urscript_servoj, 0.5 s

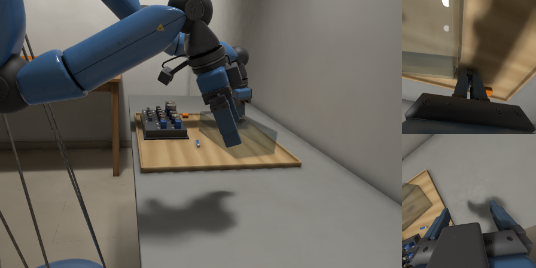R joints 1 -5 125 0 -96 18, 472 -221 938, 41 -1 -91, -29 -95 -12, 94. L joints 4 38 43 0 -73 3, 668 261 804, 13 1 -99, -12 99 0, 13. Torso joints 713. Base. Camera 272 -781 1121, 23 92 -32, 97 -22 7
servoj([0.0113, -0.0839, 2.1851, -0.0047, -1.6730, 0.3057]) # right
rq_move(0) # right
servoj([0.0760, 0.6635, 0.7432, -0.0022, -1.2710, 0.0492]) # left
rq_move(220) # left
set_torso([0.713])
set_base([0.000, 0.000, 0.0000])

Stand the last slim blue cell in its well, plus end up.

servoj([0.2070, 0.5244, 1.0937, 0.2341, -1.5982, 0.2020]) # left
rq_move(255) # left
set_base([0.000, 0.000, -0.0001])
